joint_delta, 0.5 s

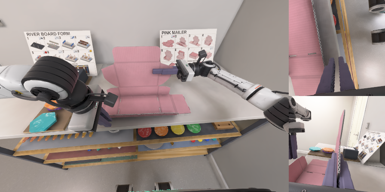R joints 68 41 -71 66 -16 68 -94, 562 -72 173, -1 100 0, 100 1 2, 2. L joints 95 46 -85 135 -93 90 -1, 353 136 67, 21 -6 -98, -98 0 -21, 10. Torso joints 312. Base. Camera 150 -3 422, 70 -3 -72, -4 -100 0

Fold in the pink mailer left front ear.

R496492496485499506502498 L444557452393429432342500 T502 B500500500
